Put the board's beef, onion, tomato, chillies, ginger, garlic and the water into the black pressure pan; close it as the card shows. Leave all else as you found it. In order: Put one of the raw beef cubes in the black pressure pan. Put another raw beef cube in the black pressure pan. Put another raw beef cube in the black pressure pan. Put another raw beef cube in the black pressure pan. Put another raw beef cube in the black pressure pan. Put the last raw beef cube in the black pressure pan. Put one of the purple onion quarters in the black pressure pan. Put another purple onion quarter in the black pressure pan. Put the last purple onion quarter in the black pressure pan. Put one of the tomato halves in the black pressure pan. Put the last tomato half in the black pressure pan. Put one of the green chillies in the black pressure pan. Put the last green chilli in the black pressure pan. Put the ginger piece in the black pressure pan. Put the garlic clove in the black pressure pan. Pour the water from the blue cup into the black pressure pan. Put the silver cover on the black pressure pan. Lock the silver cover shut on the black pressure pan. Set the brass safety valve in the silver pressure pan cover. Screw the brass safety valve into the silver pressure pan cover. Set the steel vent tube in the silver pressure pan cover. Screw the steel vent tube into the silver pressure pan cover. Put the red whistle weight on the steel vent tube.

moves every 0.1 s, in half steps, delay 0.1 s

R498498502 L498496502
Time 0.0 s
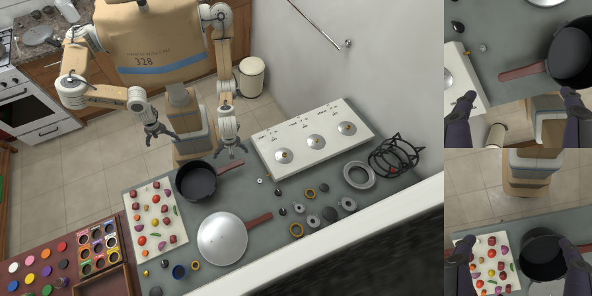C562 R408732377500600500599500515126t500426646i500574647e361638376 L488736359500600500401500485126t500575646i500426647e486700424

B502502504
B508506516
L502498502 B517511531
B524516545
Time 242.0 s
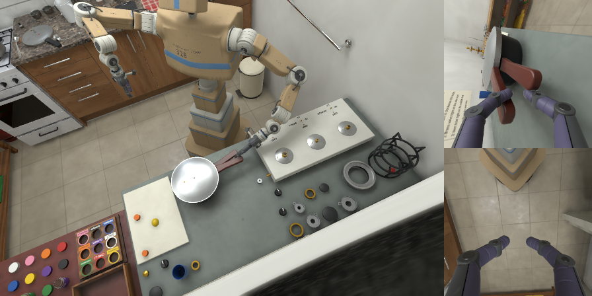C562 R347741465500600500527500404025t500479646i500520647e322654510 L496774375422542455519586547016t500517646i500484647e572719453

Lt500509502i500490502
Li500489502
hold
hold
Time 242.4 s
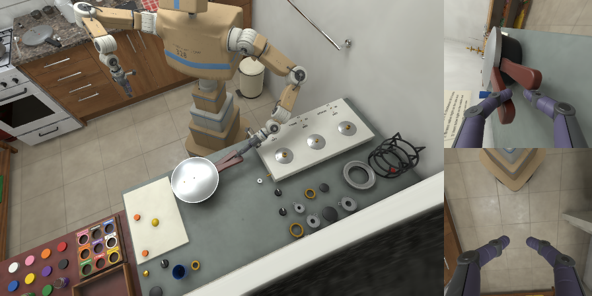C562 R347741465500600500527500404025t500479646i500520647e322654510 L496774375422542455520586547016t500517646i500484646e572719453

hold
Lt500510502
hold
Li500488503
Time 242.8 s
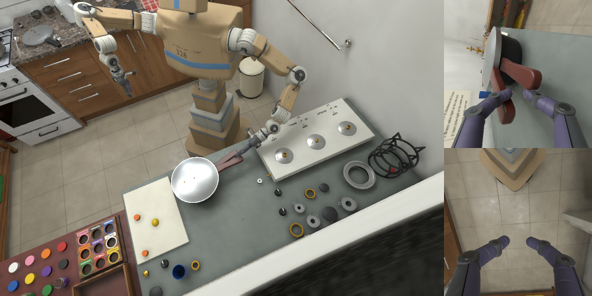C562 R347741465500600500527500404025t500479646i500520647e322654510 L496774375422542455519586547016t500517646i500484646e572719453

L502498502500500500500
L502498502478512488500
L504498502466520480500
L512494508476514488500t500504500
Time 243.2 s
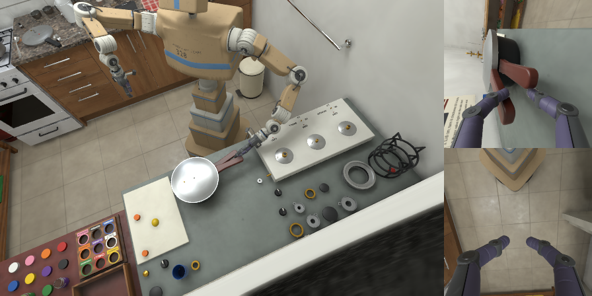C562 R347741465500600500527500404025t500479646i500520647e322654510 L496774375422543455531590531034t500525648i500475649e572717453

L526496518t500495499i500498500e514476506
L542496528t500492498i500507498
L548486532506496504500i500509498
L538460524524486514500t500496499i500509498
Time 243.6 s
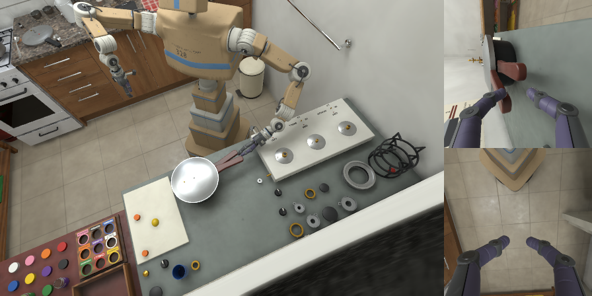C562 R347741465500600500527500404025t500479646i500520647e322654510 L504773379421542455531590529025t500519646i500478648e577710456

L522438520540480520500
L500436526546484518500e518424494
L482444532544492514500e512460508
L474450544546500510500e508496520
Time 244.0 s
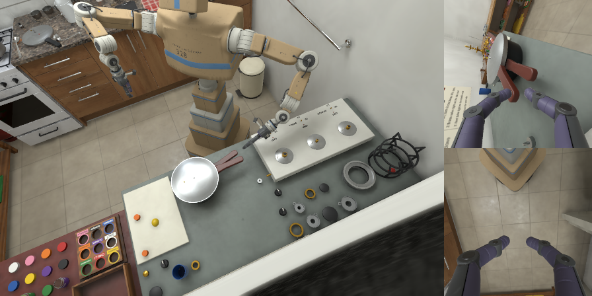C562 R347741465500600500527500404025t500479646i500520647e322654510 L505761384421546460516579560019t500518646i500483647e581697457

L468452566550512502500e504502514
L460456584552522496500e498486488
L456460590554526494500
L452462594556528494500
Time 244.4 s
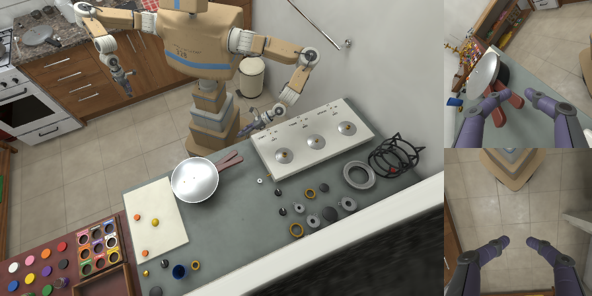C562 R347741465500600500527500404025t500479646i500520647e322654510 L497753401418557490525551583018t500518646i500483647e581695456

L450462592556526494500
L454466588552526494500
L456468584550526494500
L462472574544522496500
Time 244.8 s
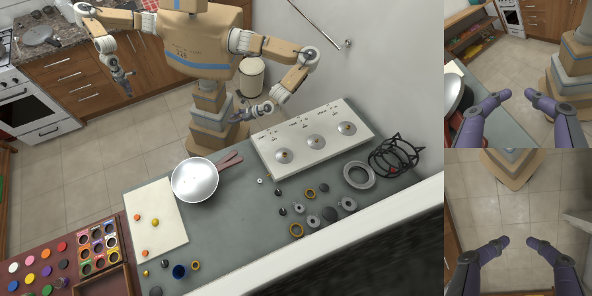C562 R347741465500600500527500404025t500479646i500520647e322654510 L487746421423558527543514589018t500518646i500483647e576683443

L474478552530514498500
L486486530518508500500
L496492516
hold
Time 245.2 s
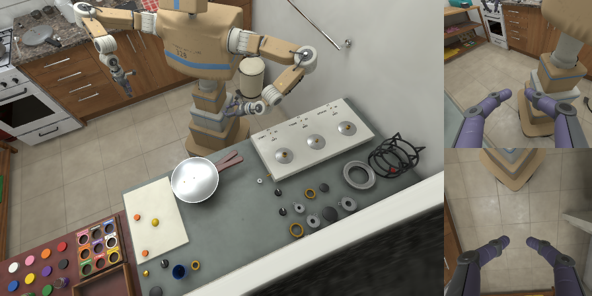C562 R347741465500600500527500404025t500479646i500520647e322654511 L484743428426553542549500587018t500518646i500483647e572679438

hold
hold
hold
hold
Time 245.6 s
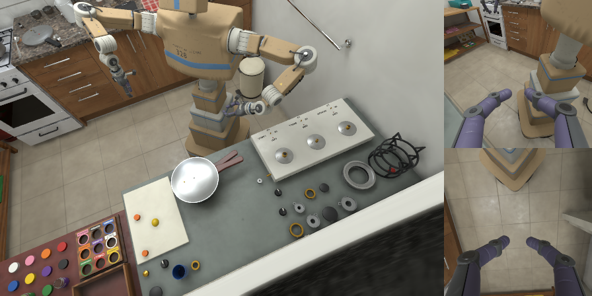C562 R347741465500600500527500404025t500479646i500520647e322654511 L484743428426553542549500587018t500518646i500483647e573679438

R488502502500484500500t500497500i500503500
R472506500500464500500t500494500i500507500
R454512496500440500500i500506500
R436518494500418500500
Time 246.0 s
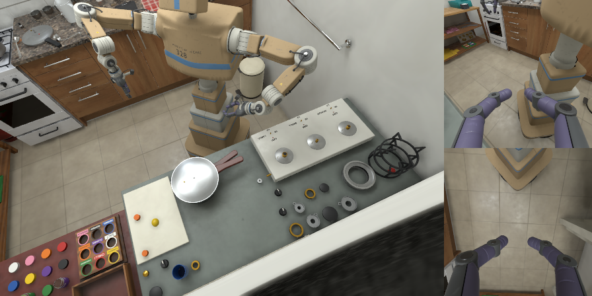C562 R341742465500600500551500414035t500474646i500525647e321656512 L484743428426553542549500587018t500518646i500483647e573679439

R426520494500404500500e492508508
R428520496498402502500e496504504
R428518494498402502500e498506498
R428518494498402502500e496516494
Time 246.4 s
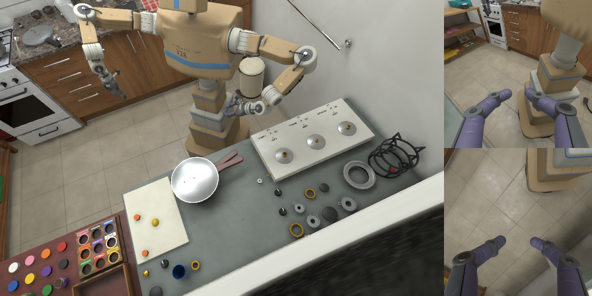C562 R325747463501600500595499469037t500473646i500527647e319658513 L484744428426553542549500587018t500518646i500483647e572679438

R426520494498402502500e494522492 L500496502
R424522494500400502500e494530486
R428520494500402502500e498530478
R428520494500400502500e500528476
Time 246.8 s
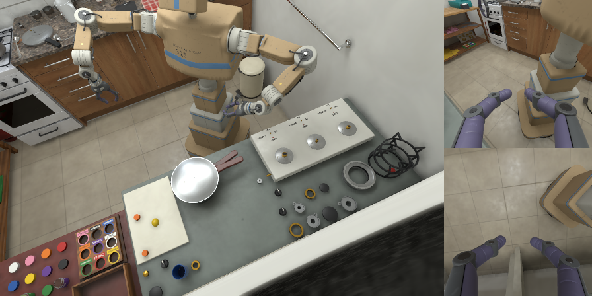C562 R309752461501600500592499540037t500473646i500527647e318664511 L484743428426553542549500587018t500518646i500483647e572679438

R428518494498402502500e504524470
R432518494498406502500e506526468
R448514496498428502500e508524468
R466508498500450502500e508520472
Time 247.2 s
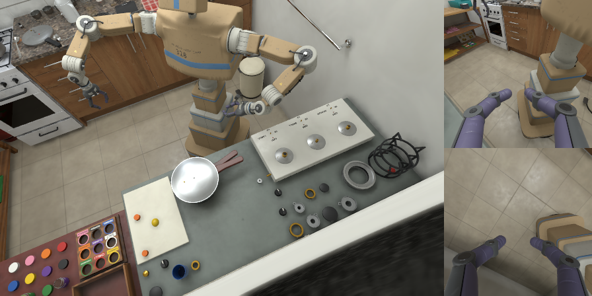C562 R295757460501600500548500588037t500473646i500527647e319669505 L483743428426553542549500587018t500518646i500483647e573679438

R484502500500474502500e504512486
hold
hold
hold
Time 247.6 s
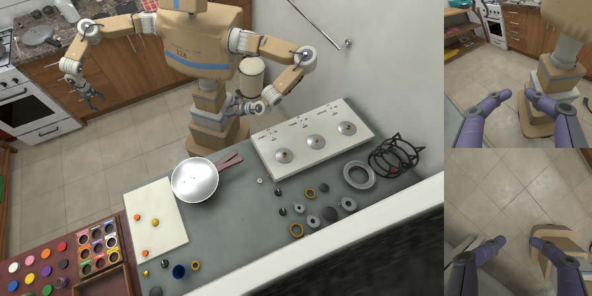C562 R293757459500600500538500593037t500473646i500527647e319670504 L484743428426553542549500587018t500518646i500483647e573679439

hold
B501498503
B504495508
B508491516
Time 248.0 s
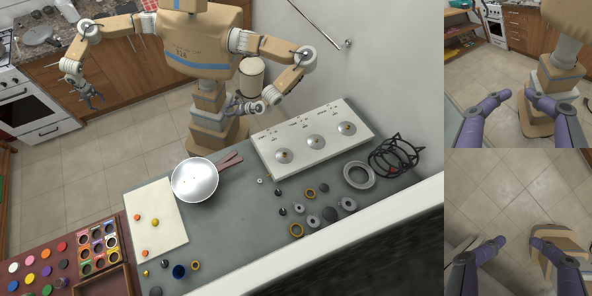C562 R292757457500600500537500593037t500473646i500527647e318670502 L484743429425553541548500588018t500518646i500483647e572679439

B512486524
B516481532
B520477539
B524474546
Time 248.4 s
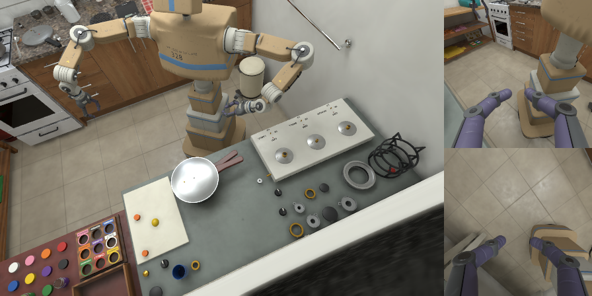C562 R288757440500600500528500596037t500473646i500527647e311670487 L482743428422553534540500592018t500518646i500483647e569678447

B528470553
B530467558
B533464563
B536462568
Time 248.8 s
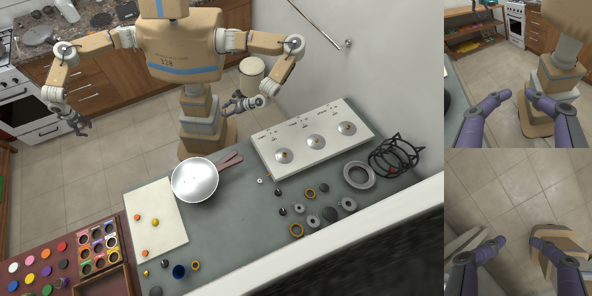C562 R286757406500600500512500599037t500473646i500527647e300670456 L478743428417553520523500597018t500518646i500483647e561678461

B539459574
B540458575
B543456580
B542456580
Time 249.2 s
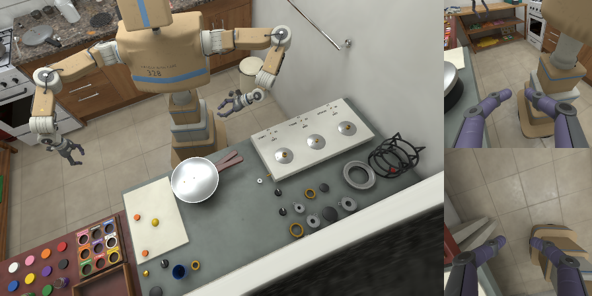C562 R291757361500600500489500599037t500473646i500527647e294670413 L473743426415553500501500600018t500518646i500483647e547678478

B544454584
B545453585
B544455582
B545454583
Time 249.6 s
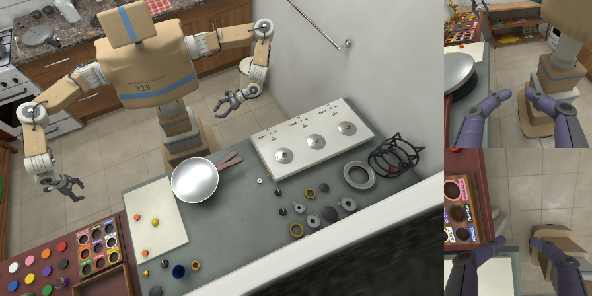C562 R310757314500600500464500593037t500473646i500527647e299670365 L469743423418553479475500597018t500518646i500483647e527679492

B543456581
B542456580
B539458575
B539459573
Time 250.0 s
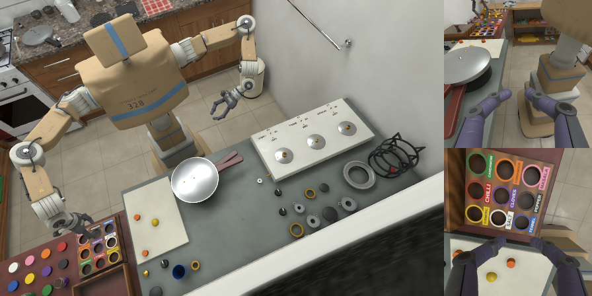C562 R337757275500600500443500582037t500473646i500527647e314670322 L466743419425553460453500588018t500518646i500483647e506679500

B536463567
B532466561
B530468557
B526471551
